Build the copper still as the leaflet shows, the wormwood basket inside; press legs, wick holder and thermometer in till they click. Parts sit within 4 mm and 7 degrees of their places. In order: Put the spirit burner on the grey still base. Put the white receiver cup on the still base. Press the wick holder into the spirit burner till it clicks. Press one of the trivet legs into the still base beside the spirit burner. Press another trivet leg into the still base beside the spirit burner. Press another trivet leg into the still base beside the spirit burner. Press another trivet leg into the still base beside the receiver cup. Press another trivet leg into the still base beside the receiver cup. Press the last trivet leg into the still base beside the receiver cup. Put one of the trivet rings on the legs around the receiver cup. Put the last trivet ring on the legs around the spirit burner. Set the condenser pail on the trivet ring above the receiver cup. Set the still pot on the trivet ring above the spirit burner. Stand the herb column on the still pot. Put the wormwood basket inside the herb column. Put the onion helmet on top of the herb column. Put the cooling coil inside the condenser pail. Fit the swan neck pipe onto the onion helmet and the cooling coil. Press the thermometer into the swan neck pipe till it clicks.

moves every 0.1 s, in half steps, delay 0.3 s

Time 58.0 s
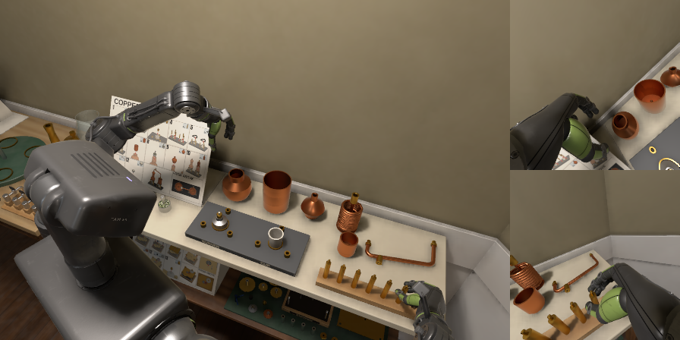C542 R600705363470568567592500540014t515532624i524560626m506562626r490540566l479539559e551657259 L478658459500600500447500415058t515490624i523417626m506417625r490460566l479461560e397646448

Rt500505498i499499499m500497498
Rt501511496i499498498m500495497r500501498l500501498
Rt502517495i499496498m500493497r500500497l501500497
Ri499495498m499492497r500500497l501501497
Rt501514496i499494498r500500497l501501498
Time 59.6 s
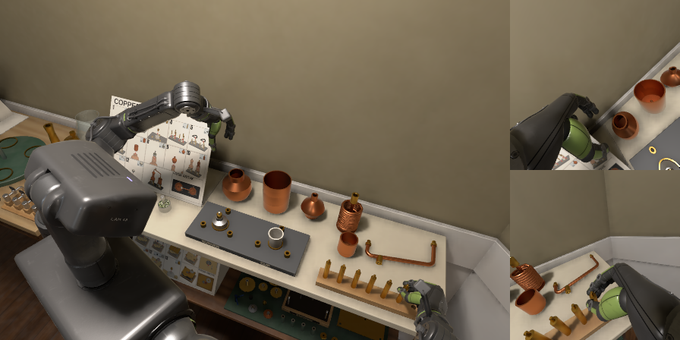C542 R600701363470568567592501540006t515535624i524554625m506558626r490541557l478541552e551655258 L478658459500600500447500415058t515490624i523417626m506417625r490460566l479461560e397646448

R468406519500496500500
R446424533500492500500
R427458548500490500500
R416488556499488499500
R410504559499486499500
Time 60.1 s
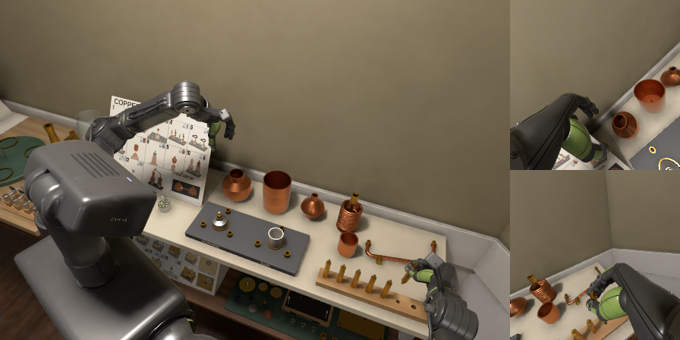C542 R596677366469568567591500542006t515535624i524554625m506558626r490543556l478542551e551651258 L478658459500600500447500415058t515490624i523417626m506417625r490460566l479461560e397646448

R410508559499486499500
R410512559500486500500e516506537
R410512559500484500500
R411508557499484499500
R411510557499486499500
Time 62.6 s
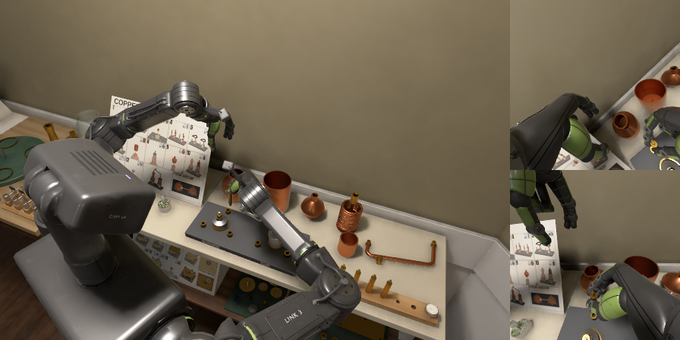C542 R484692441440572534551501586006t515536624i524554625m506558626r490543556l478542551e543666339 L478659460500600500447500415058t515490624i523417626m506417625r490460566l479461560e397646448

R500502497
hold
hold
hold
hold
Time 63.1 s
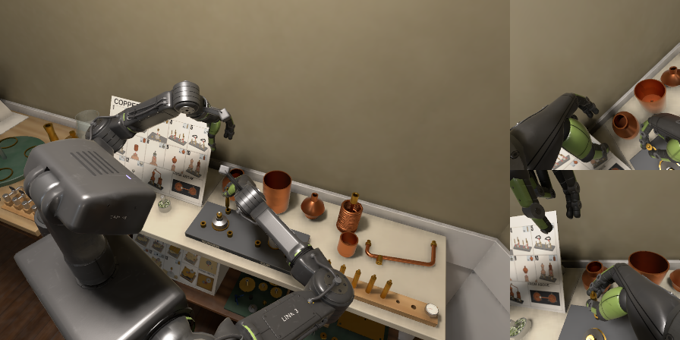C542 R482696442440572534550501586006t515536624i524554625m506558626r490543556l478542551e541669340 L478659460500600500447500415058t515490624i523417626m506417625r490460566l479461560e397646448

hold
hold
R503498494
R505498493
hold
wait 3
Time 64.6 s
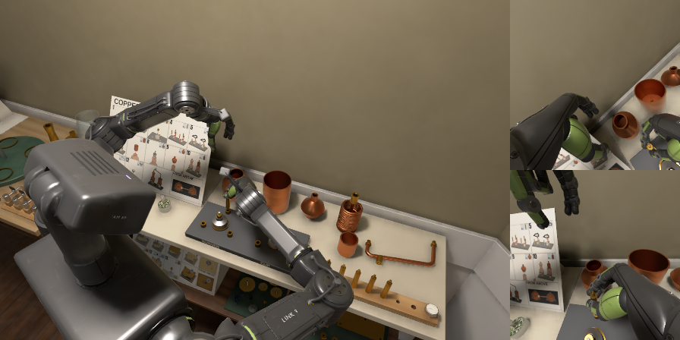C542 R483698442440572534550501586006t515536624i524554625m506558626r490543556l478542551e541670340 L478659460500600500447500415058t515490624i523417626m506417625r490460566l479461560e397646448

R496504493503500494500
R497506494
R500506497
R500508497
R500506497
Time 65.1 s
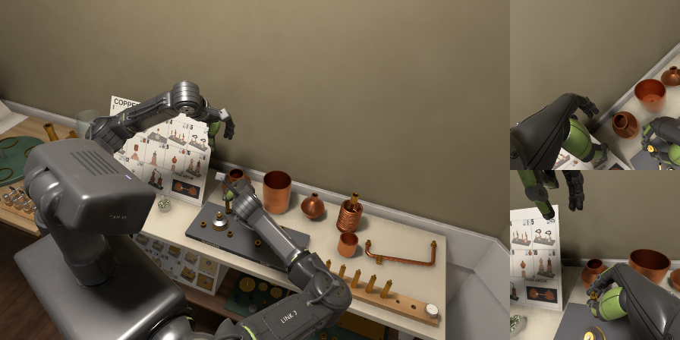C542 R482700442443574536550497586005t514536624i524554625m506558626r490543556l478542551e540672340 L478659460500600500447500415058t515490624i523417626m506417625r490460566l479461560e397646448

hold
hold
R500498497
hold
R500498497
hold
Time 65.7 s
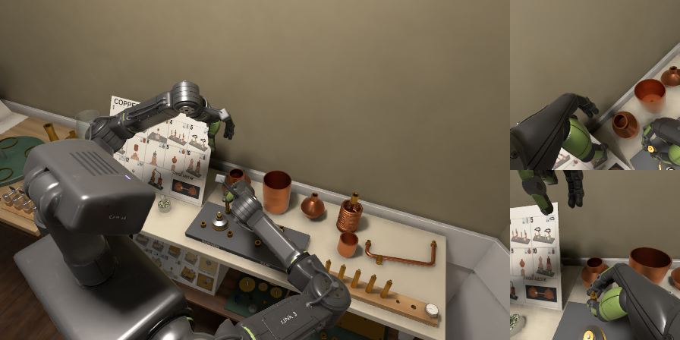C542 R482701442443574536550497586005t515536624i524554625m506558626r490543556l478542551e540673340 L478659460500600500447500415058t515490624i523417626m506417625r490460566l479461560e397646448

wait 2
Rt501521492i497491496m500488494r500500501
Rt503530486i496486493m500483491
R500504497501500499500m499483491
R500510497t503531486r500500499
R502518496m496484492
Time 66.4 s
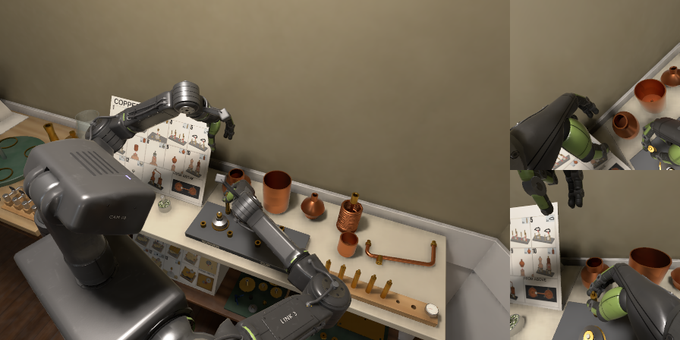C542 R482701442443574536550497586005t515536624i522553624m508558625r490543556l478542551e540672340 L478659460500600500447500415058t515490624i523417626m506417625r490460566l479461560e397646448

R502522496m500483492
R502522496
R506518495t503528485m502484492
R506506492
R506496495
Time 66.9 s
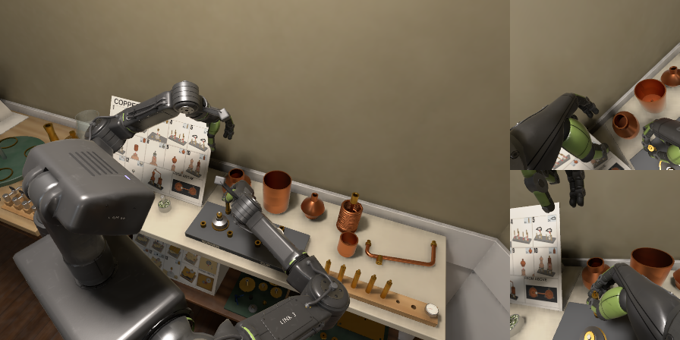C542 R481702442443573537550495587001t517539623i521551623m503557624r490543556l478542551e540674339 L477658460500600500447500415058t515490624i523417626m506417625r490460566l479461560e397646448

R506494495
hold
hold
R500496494500500500500
hold
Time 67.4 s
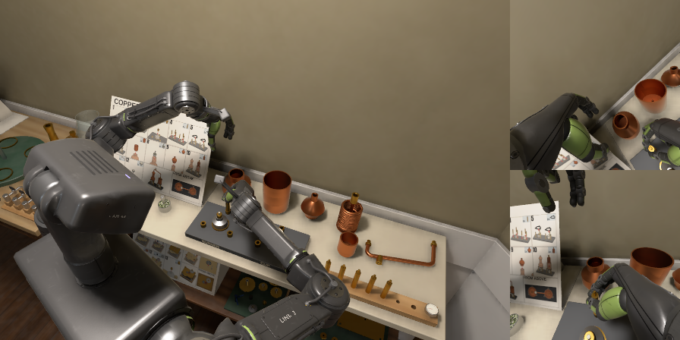C542 R481702442443574536550496587001t518539623i521552624m506558624r490543556l478542551e540673340 L478659460500600500447500415058t515490624i523417626m506417625r490460566l479461560e397646448

hold
hold
Rt501524489i500489495m500485493
Rt500510496i500495498m500494497
Rt500499500i499501500m499500500
Rt499498500i498503500m498502500
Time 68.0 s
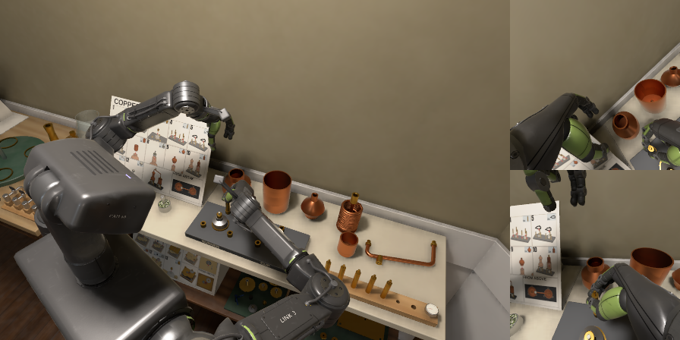C542 R481702442444574536550495586001t518539623i522552624m507558624r490543556l478542551e540673340 L478659460500600500447500415058t515490624i523417626m506417625r490460566l479461560e397646448

Rt500496500i499504500m499504500
Rt499492500i500509500m500507500r500499504l501498502
Rt498492501i502511501m501507500l500499503
Ri502511501m501503501r500498507l501498505
Rt498498501i502504501l500499504
R501486499i501499500m500498500r500501503
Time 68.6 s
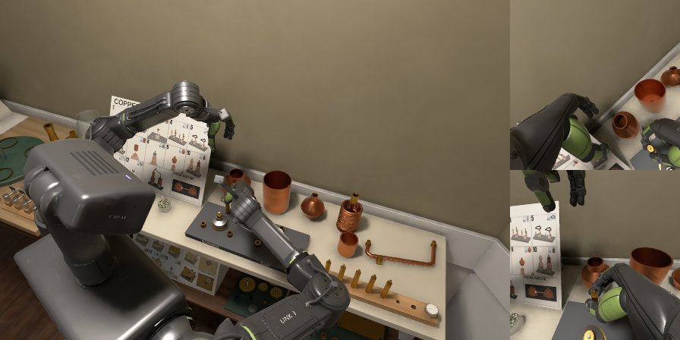C542 R481702442444574536550496586012t518533623i521559624m505563625r490543557l478541552e540673340 L478658460500600500447500415058t515490624i523417626m506417625r490460566l479461560e397646448

R504472496500502500500t499500500m500499500r500500502l500500502
R515452486r500500502
R528438477r500499502l501500502
R552446462500502500500
R574466445501504501500
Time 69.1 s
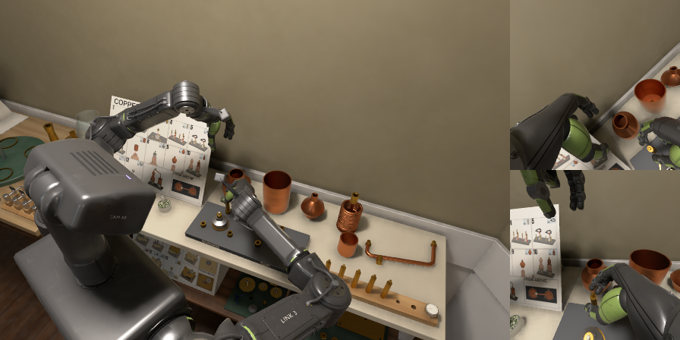C542 R482699442444574537551496586023t515528624i523566625m506566625r490541564l478540557e541671340 L478659460500600500447500415058t515490624i523417626m506417625r490460566l479461560e397646448

R587482435500508503500
R589490434500512503500
R587494435501514501500
R587496435501514501500
R589498437501514504500
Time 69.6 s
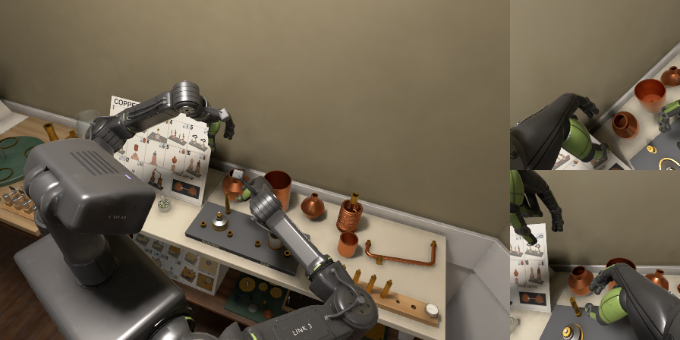C542 R497689431445574539554496584023t515528624i523566625m506566626r490540566l479539559e551665326 L478659460500600500447500415058t515490624i523417626m506417625r490460566l479461560e397646448

R589498437501514504500
R589500434500514503500
R589500434500514503500
R587498435501514501500
R587498438501514501500e497474418
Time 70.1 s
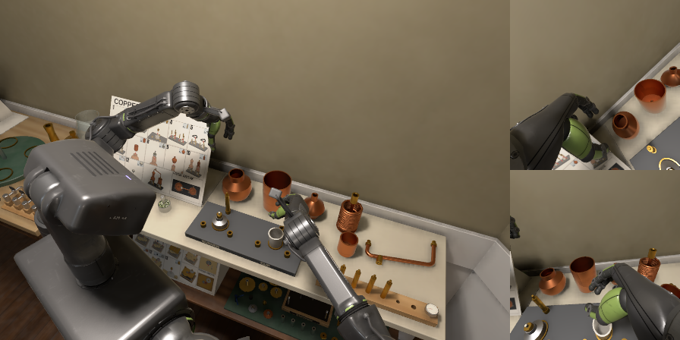C542 R522688414449572547565497576023t515528624i523566625m506566626r490540566l479539559e558663301 L478659460500600500447500415058t515490624i523417626m506417625r490460566l479461560e397646448

R587500438500514503500e493476425
R589498437501514504500e488480432
R587500435503514503500
R587500435501514501500
R587502438500514503500
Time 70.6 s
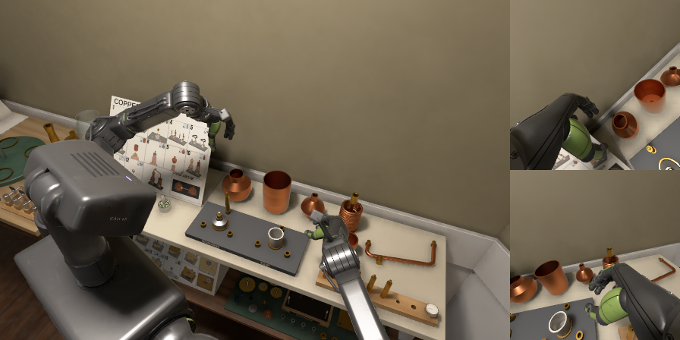C542 R549688396454570555576498565023t515528624i523566625m506566626r490540566l479539559e557657275 L478658460500600500447500415058t515490624i523417626m506417625r490460566l479461560e397646448

R587502438500514503500
R586504437501514501500
R584508438501514501500
R579516444501510501500
R570522452
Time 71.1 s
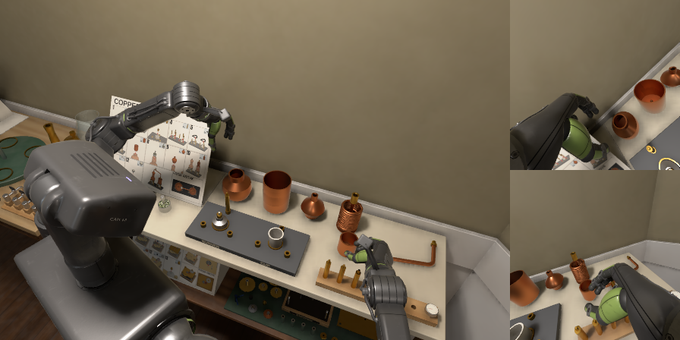C542 R573689379460568562584499554023t515528624i523566625m506566626r490540566l479539559e552654261 L478658459500600500447500415058t515490624i523417626m506417625r490460566l479461560e397646448

R547524468
R520522484
R504512496
R497504500
hold
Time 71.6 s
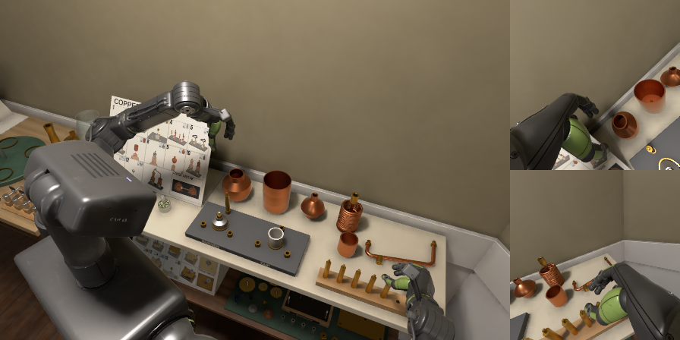C542 R591694367463567564587500550023t515528624i523566625m506566626r490540566l479539559e550655257 L478658459500600500447500415058t515490624i523417626m506417625r490460566l479461560e397646448

hold
hold
hold
hold
R496496501
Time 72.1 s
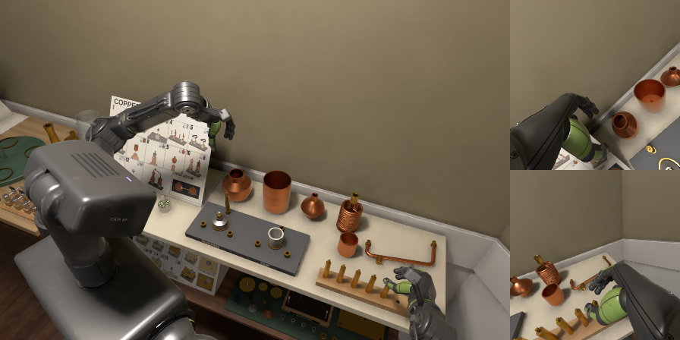C542 R592696366464567564587500549023t515528624i523566625m506566626r490540566l479539559e550655257 L478658459500600500447500415058t515490624i523417626m506417625r490460566l479461560e397646448

R494496503
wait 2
R497498500
R497506500499500501500
R497516500
R497528500
R497536500
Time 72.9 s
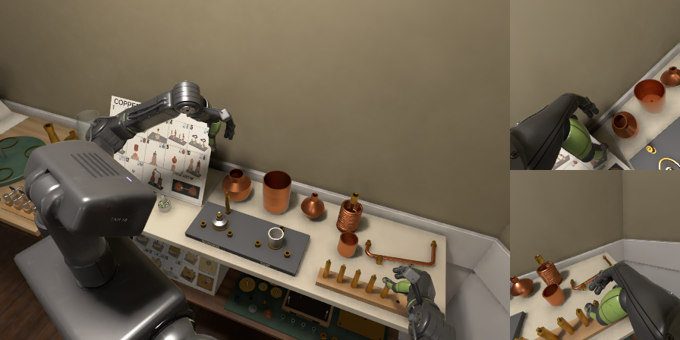C542 R591696367464567564587500550023t515528624i523566625m506566626r490540566l479539559e551655258 L478658459500600500447500415058t515490624i523417626m506417625r490460566l479461560e397646448

R497532500
R500520500
R499510499
R497500500
hold
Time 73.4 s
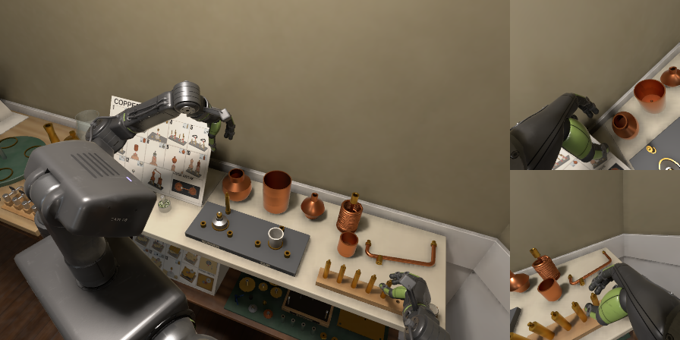C542 R591704367463568564587501550023t515528624i523566625m506566626r490540566l479539559e551657259 L478658459500600500447500415058t515490624i523417626m506417625r490460566l479461560e397646448

Rt500505500i500496500m500495500
R497498500
Ri500496500m500494500
Rt500504500i500496500m500494500
R497498500t500504500i500496500m500494500
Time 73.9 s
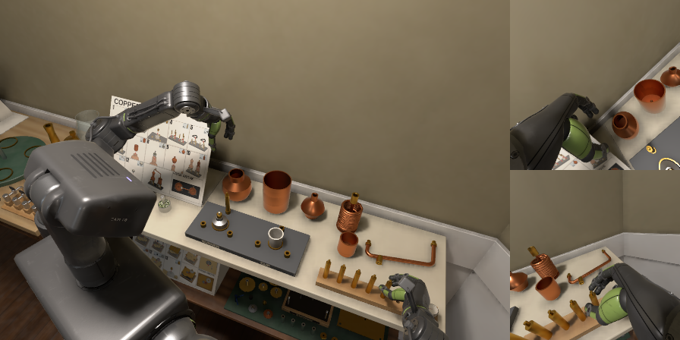C542 R591705367463568564587501550021t515529624i523565625m506565626r490540566l479539559e551658259 L478658459500600500447500415058t515490624i523417626m506417625r490460566l479461560e397646448

Rt500499500i500496500m500499499
Ri500495500
Ri500495500
Ri500495500
Rt500503500i500499500
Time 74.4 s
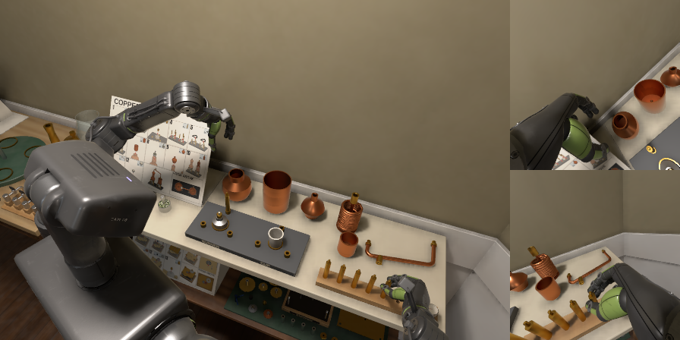C542 R591705367463568564587500550010t515533625i523558625m507559626r490540566l479539559e551658259 L478658459500600500447500415058t515490624i523417626m506417625r490460566l479461560e397646448

Rt501508498i499498499m500497499r500500499
Rt501510497i499498498r500500497l500500497
Rt500507498
Rt500507498i499496498m499496498r500500497
Rt501508498m499495498r500500497l501501498
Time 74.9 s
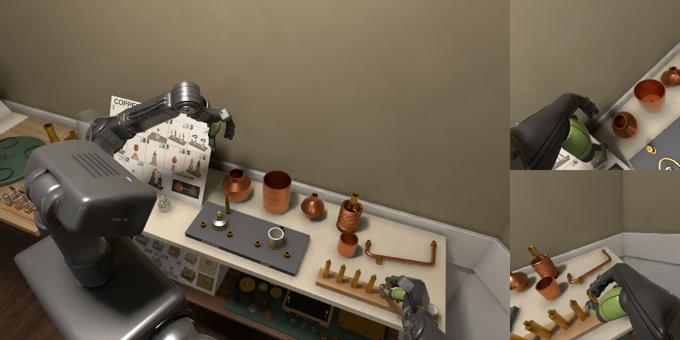C542 R591705367463568564587501550009t515533625i524554626m506559625r490540566l479539559e551658259 L478658459500600500447500415058t515490624i523417626m506417625r490460566l479461560e397646448

Rt501509498i499495499l501501498
Rt501509497r500500497l501501498
R497494500m500495498l500500498
R497484500t501510497i499495498r500501497l500500498
R497468500l500500498
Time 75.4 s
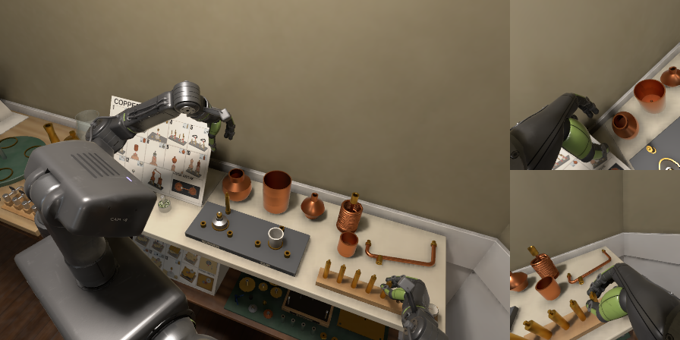C542 R591705367463568564587501550007t515534624i523554625m506558625r490540561l479540555e551658259 L478658459500600500447500415058t515490624i523417626m506417625r490460566l479461560e397646448

R499440499r500501498l500501498
R497416497t501511497m500494498e500474494
R494400500t501512496i499495498m500494497r499501499e500470494
R487396504m500493497
R464406514r500501499
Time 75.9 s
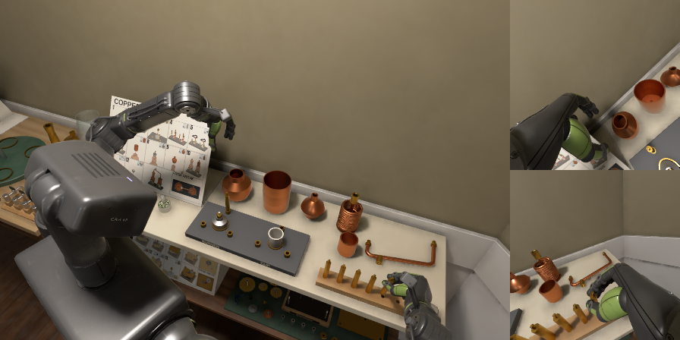C542 R591699367463568564587501550006t515535624i523553625m506558625r490541557l479541552e551656258 L478658459500600500447500415058t515490624i523417626m506417625r490460566l479461560e397646448

R438424527t501512496r500501499
R417458536499500499500
R404486543
R401502546
R401506546499500501500
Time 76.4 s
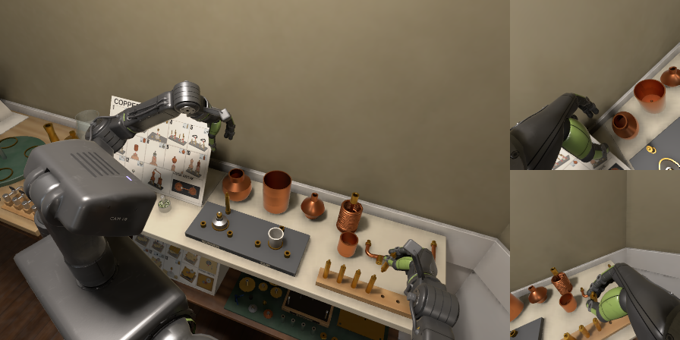C542 R584675370463568564587501549006t515535624i523553625m506558625r490542556l478542551e550650257 L478658459500600500447500415058t515490624i523417626m506417625r490460566l479461560e397646448

R401508546
R401506546
R399506544499500499500e522508559
R401506543
R401506546
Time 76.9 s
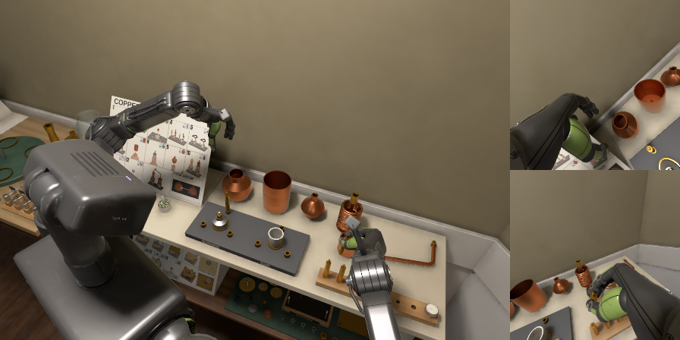C542 R556675384464569563587501549006t515535624i523553625m506558625r490543556l478542551e555652266 L478658460500600500447500415058t515490624i523417626m506417625r490460566l479461560e397646448

R401506546
R402508544499500499500
R401508543
R401508543
R401506543497498500500
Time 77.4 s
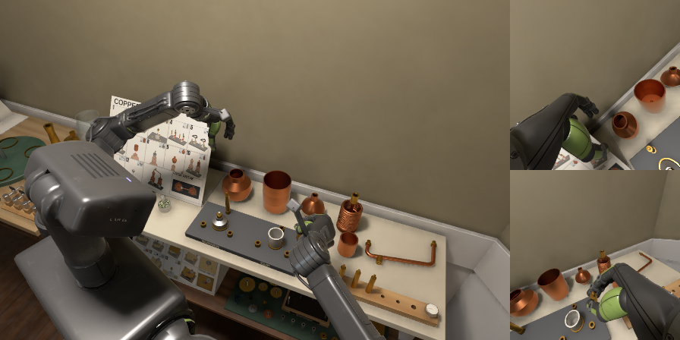C542 R532677395464570562587501549006t515535624i523553625m506558625r490543556l478542551e559655284 L478658460500600500447500415058t515490624i523417626m506417625r490460566l479461560e397647448

R402506544
R402508544
R401508543
R402508542499502499500
R404506543e435496607
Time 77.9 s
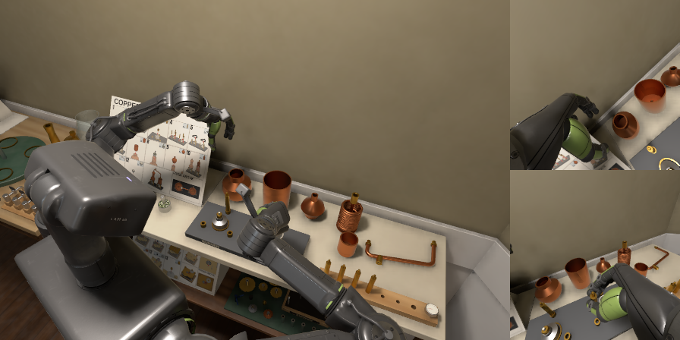C542 R506680407464571561587501550006t515535624i523553625m506558625r490543556l478542551e556660315 L478659460500600500447500415058t515490624i523417626m506417625r490460566l479461560e397647448

R404508543e434474597
R405514542e432460588
R412524538497498500500e432470574
R434536526e443498550
R457546515500500500500
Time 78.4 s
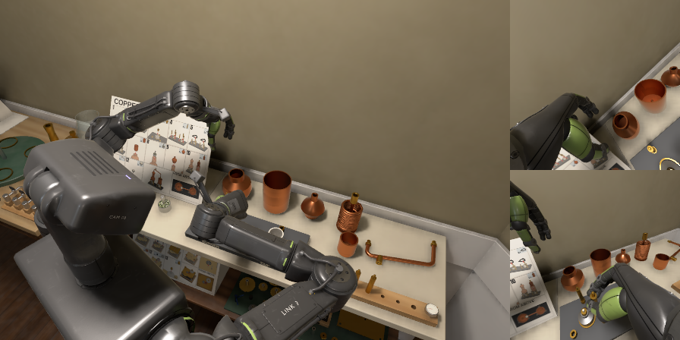C542 R476683421466572560587500549006t515535624i523553625m506558625r490543556l478542551e536657350 L478659460500600500447500415058t515490624i523417626m506417625r490460566l479461560e397646448

R479544506e477538510
R493534501e487536501
R500522497
R500510497
hold
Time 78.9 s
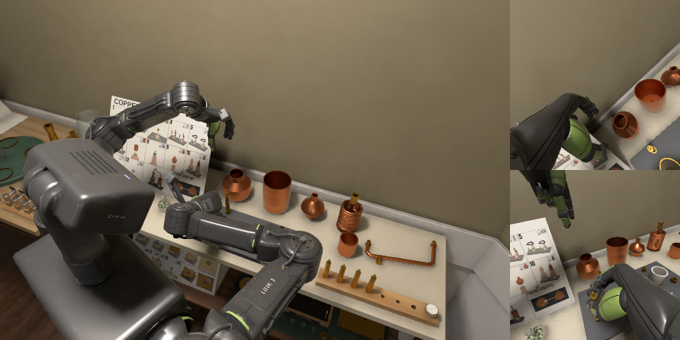C542 R463694427466573560587501549006t515535624i523553625m506558625r490543556l478542551e527662357 L478659460500600500447500415058t515490624i523417626m506417625r490460566l479461560e398646448

hold
hold
hold
Rt500512496i499496498m499492496
hold
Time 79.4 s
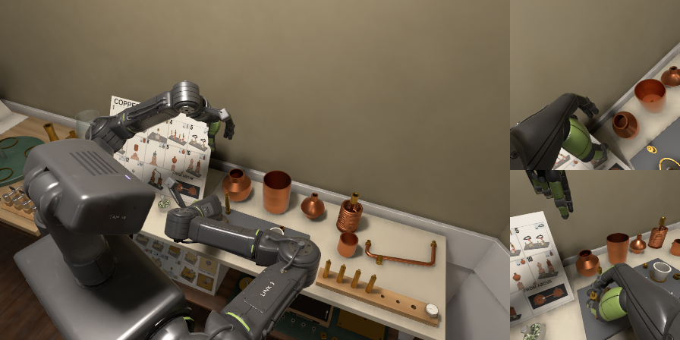C542 R463696427465573560587501549006t515535624i523553625m506558625r490543556l478542551e527663357 L478659460500600500447500415058t515490624i523417626m506417625r490460566l479461560e397646448

hold
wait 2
R502498493
hold
R502498496
hold
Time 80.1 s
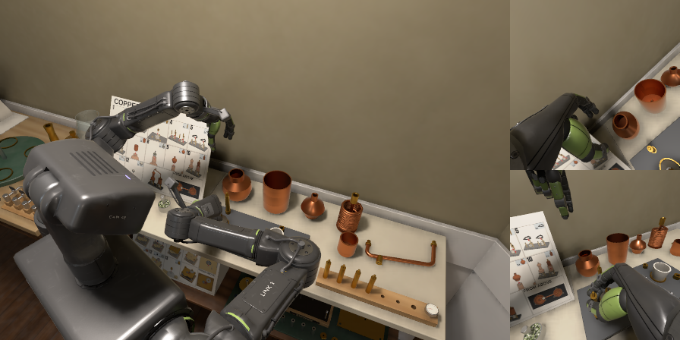C542 R463696427465573560587501549005t515535624i523553624m506558625r490543556l478542551e527663357 L478659460500600500447500415058t515490624i523417626m506417625r490460566l479461560e397646448

hold
R499498499497500497500
R497498500496500496500
R494496503495500494500
R494496503495500494500
R497498500496500496500
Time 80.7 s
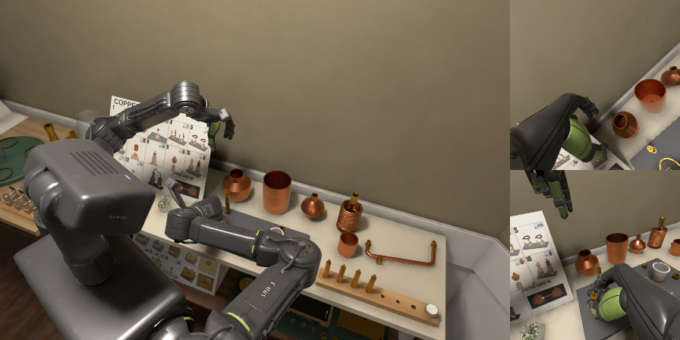C542 R463697427466573559587500549005t515535624i523553624m506558625r490543556l478542551e527663357 L478659460500600500447500415058t515490624i523417626m506417625r490460566l479461560e397646448

hold
R501498499
hold
hold
hold
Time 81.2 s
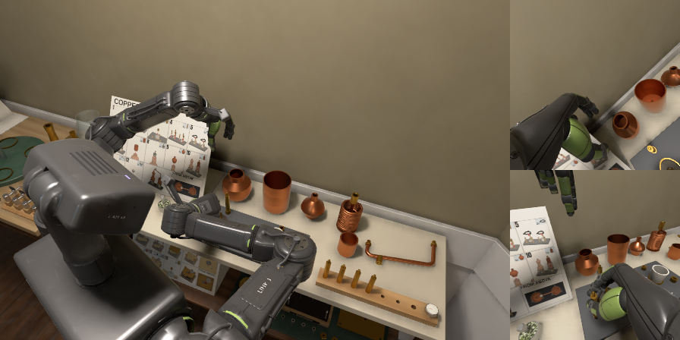C542 R462697428469577556587499549005t515535624i523553624m506558625r490543556l478542551e525661359 L478659460500600500447500415058t515490624i523417626m506417625r490460566l479461560e397646448

Rt499511496i500497499
hold
hold
R499500496
R499504496
R500506497
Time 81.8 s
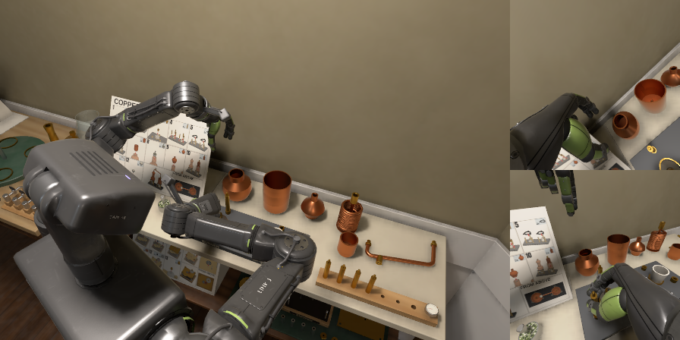C542 R462697428469577556587499549005t515535624i524553625m506558625r490543556l478542551e525661359 L478659460500600500447500415058t515490624i523417626m506417625r490460566l479461560e397646448

R500506497
R500508497
R500508497499500499500
R500508497
R500506497
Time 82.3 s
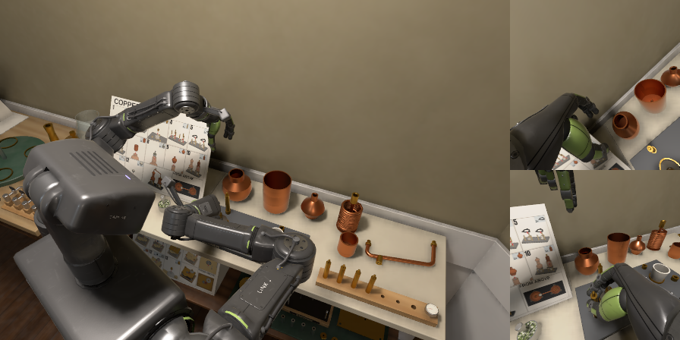C542 R462699428469577556587499549005t515535624i524553625m506558625r490543556l478542551e524662359 L478659460500600500447500415058t515490624i523417626m506417625r490460566l479461560e397646448

R499506496
R499508496
R500506497
hold
R500498497
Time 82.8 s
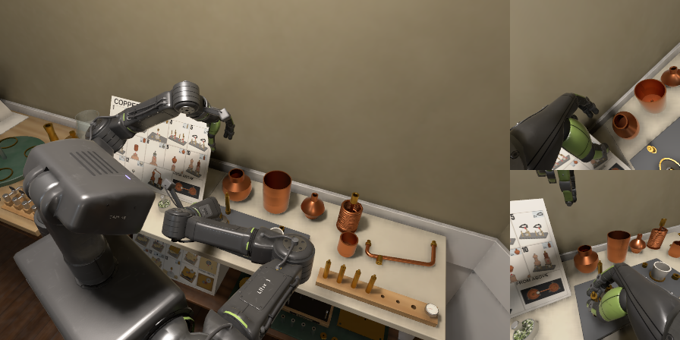C542 R462701428470577555587499549005t515535624i524553624m506558625r490543556l478542551e524663359 L478659460500600500447500415058t515490624i523417626m506417625r490460566l479461560e397646448

hold
hold
hold
hold
hold
Rt499514495i499495498m500490495
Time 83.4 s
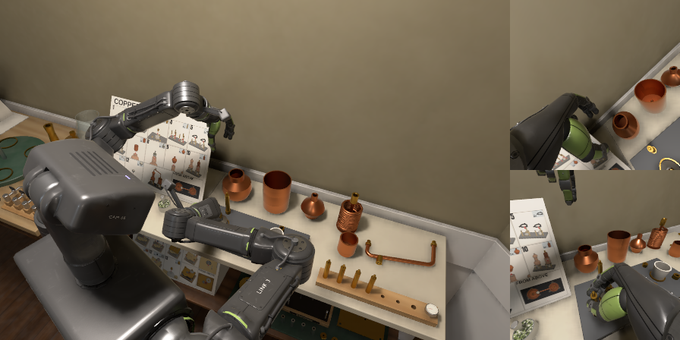C542 R462701428470577555587499549005t515535623i524553624m506558624r490543556l478542551e524663359 L478659460500600500447500415058t515490624i523417626m506417625r490460566l479461560e397646448

Rt501524490i497490496m499485492r500500501
R500504497t502529487i497488495m499483491
R500512497503500500500
R499518496m501483491r500501499e499518496
R499522496i497491496e497526494
Rt499528487i497491496m500484492e496522496
